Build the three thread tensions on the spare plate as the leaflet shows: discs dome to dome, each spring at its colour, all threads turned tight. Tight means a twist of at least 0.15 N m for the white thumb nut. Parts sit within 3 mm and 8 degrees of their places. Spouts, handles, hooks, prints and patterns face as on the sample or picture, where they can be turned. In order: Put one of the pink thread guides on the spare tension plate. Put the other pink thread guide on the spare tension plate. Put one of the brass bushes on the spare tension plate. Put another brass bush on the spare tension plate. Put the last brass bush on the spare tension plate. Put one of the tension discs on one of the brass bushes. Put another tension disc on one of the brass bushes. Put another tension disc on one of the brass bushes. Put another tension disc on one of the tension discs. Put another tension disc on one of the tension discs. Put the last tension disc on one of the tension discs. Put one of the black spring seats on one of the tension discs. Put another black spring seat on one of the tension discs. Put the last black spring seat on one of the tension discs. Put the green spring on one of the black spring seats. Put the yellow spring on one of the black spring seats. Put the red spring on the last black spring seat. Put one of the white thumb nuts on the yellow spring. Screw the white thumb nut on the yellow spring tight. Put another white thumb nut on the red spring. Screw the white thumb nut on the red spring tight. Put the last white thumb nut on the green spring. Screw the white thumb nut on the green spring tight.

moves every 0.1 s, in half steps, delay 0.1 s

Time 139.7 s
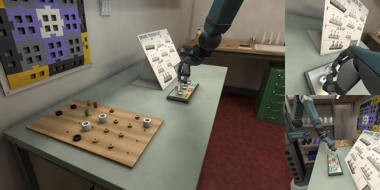C525 R543574443481598498489500599014t517526607i517566608m506544566e575447374

R500502500m500500502
R501508498
R501514498
R501520498
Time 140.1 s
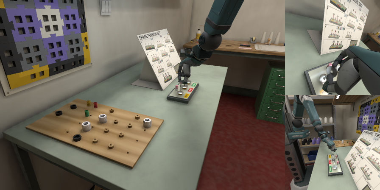C525 R543575443481598498489500599014t517526607i517566608m506544568e575448375

R500524500
R502526501501508507500
R503526499500518513500
R504528497500522518500
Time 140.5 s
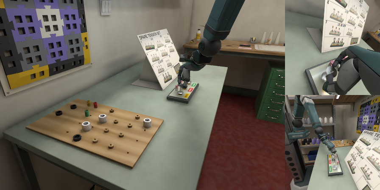C525 R543580443477597499495500600014t517526607i517566608m506544568e574451378

R503530499500522518500
R503528499501514512500
R502524501t500500499i501498499
R500514500t500500499i500499500
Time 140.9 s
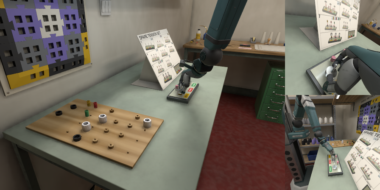C525 R543586443468595502506500600014t517526607i517566608m506544568e573456382

Rt500499500i500501500
Rt499497500i499504500
Rt499495500i499506500
Rt499497500i499505500
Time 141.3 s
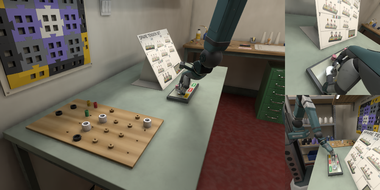C525 R543587443468595502506500600019t517523606i517569608m506544568e573456382

Rt500499500m500500503
Rm500499505
hold
Rm500500503
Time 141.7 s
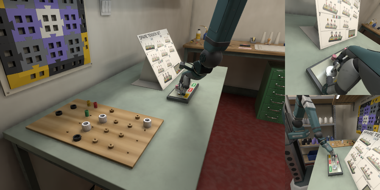C525 R543587443468595502505500600021t517522606i517572608m506543572e573456382

Rm500500502
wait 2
R500482500
R500460500i500499500
R494430495t500503500i500497499m500500499
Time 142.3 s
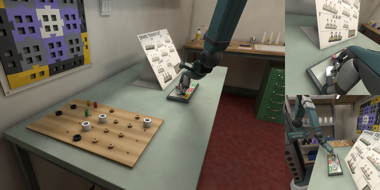C525 R543584443468595502505500600021t517522606i517572608m506543574e573453380

R483416484500496500500t500501500i500499500m500500501
R455438461499486497500t500502499i500498499m500500499
R426476439499476497500t501500500i500501500m500500501
R409498428500472496500t500500501
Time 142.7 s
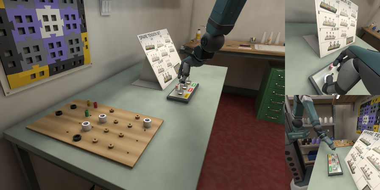C525 R537571438469595500499500600018t517524606i517570607m506543574e573444370

R405502423500468496500t500499500i500501500
R405502423500468496500
R403502422500466496500
R404504420501466494500
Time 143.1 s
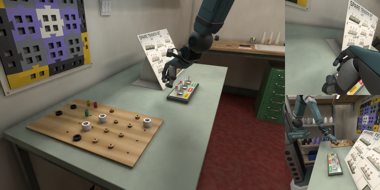C525 R519571422473596494477500597019t517523606i517571607m506543575e564443364

R404504420501466494500
R404502420503466495500
R403502422502466496500
R404502420503466495500
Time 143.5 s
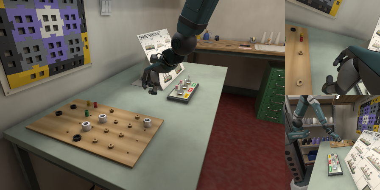C525 R500572406480597490453500588019t517523606i517571607m506543575e556444358

R405504419503466495500
R404502420504466497500
R404502420504468497500
R405502419504470497500
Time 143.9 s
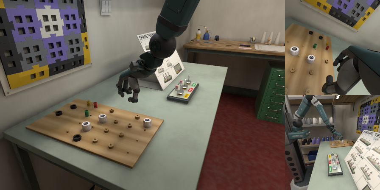C525 R481572390486598488433500574019t517523606i517571607m506543575e547447351

R405504419502470496500
R407506420504472497500
R409512423504474497500
R421534431503478499500
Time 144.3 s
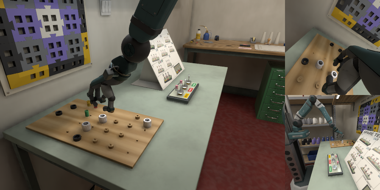C525 R462573374492599488419500558019t517523606i517571607m506543575e538452345

R437558444503482499500
R463562467502490501500
R485548485
R498526495
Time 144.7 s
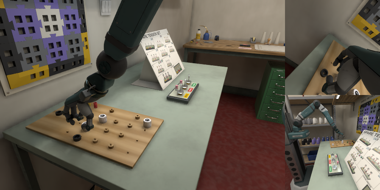C525 R451584365494599489413500549019t517523606i517571607m506543575e529461343

hold
R500500500500500500500
hold
hold
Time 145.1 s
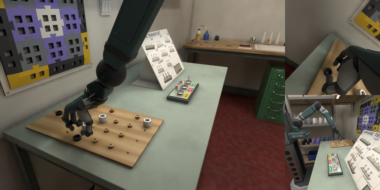C525 R451586365494599488413500549019t517523606i517571607m506543575e528462343

R496508503
R492518503
R491526504
R494526503
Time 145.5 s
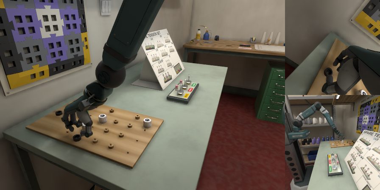C525 R450589365494599488413500549019t517523606i517571607m506543575e527465344

R496524503
R500518500
R500512500
hold
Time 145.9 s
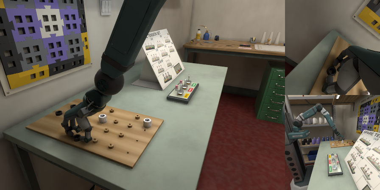C525 R449593365494599488413500549019t517523606i517571607m506543575e525468345

hold
Rt500504501i500496501
hold
Ri500495500
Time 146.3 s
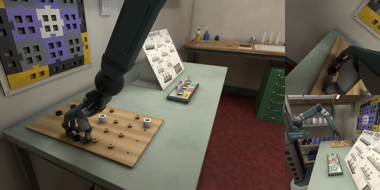C525 R449593365494599488413500549016t517525606i517568608m506543575e525468345

Rt501503500i501495500
R500502500i501495500
Rt500503500i500495500
Rt500501500i500499500
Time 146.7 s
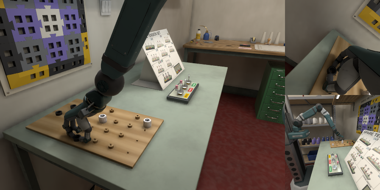C525 R449593365494599488413500549011t517527607i518563608m506543575e525468345

Rt500501499i500499499m500500499
Rt500502498i501497498m500500497
Rt500502499
Rt500503499i501496499m500500497
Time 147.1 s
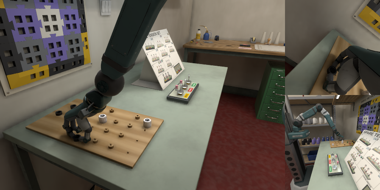C525 R449593365494599488413500549010t518528606i518563607m506543572e525468345

Ri500496499m500500497
Rm500500497
R500498500m500500497
R500486500
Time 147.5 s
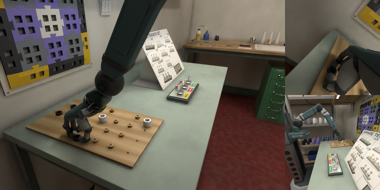C525 R449593365494599488413500549009t518529606i518563608m507543569e525468345

R502466501m500500497
R504434505
R511412513500502500500
R534418534500508500500m500501498
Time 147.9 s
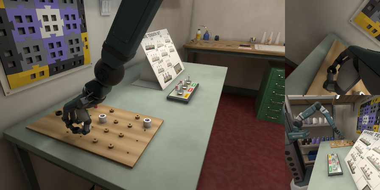C525 R450581367493599489413500550009t518529606i518563608m507543566e530459343

R558442557500514500500
R573470572498518499500
R578490579498520499500
R581500583500522500500
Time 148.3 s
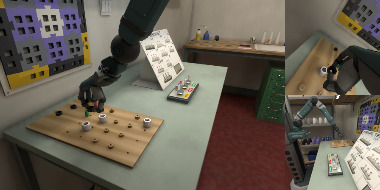C525 R464573380492599489420500560010t518529606i518563608m507544564e540451348

R583502584500522500500
R583500584501522498500
R583500584501522498500
R583500584500524500500
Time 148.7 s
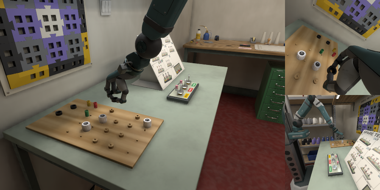C525 R480573397490599491431500572010t518529606i518563608m507544564e547448355

R583500584500524500500
R584500585501524498500
R585500583501524498500
R585500583500524500500
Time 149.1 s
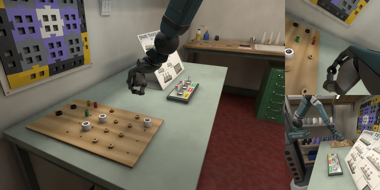C525 R497573414489599492444500583010t518529606i518563608m507544564e555447362

R585500583500524500500
R585500583501524498500
R585500583501522498500
R585500583501522498500
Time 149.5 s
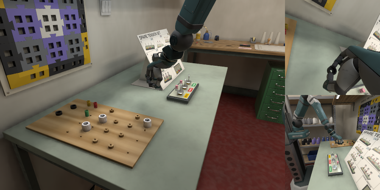C525 R514573430488599494460500591010t518529606i518563608m507544564e562448368

R583500582500524500500
R585500583500524500500
R585500583500522500500
R585500583503520499500
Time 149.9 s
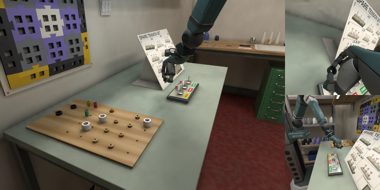C525 R531573447487599496475501597010t518529606i518563608m507544564e570450375

R584500580503520499500
R584500580500520500500
R584500580500520500500
R583500579501518498500
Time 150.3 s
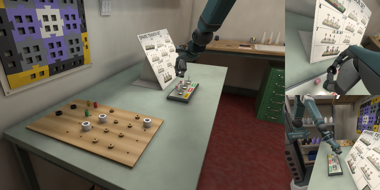C525 R547573464487599498490501599010t518529606i518563608m507544564e577454382

R579500573501516498500
R560502554500512500500
R539504534502508501500t499501500
R518504516
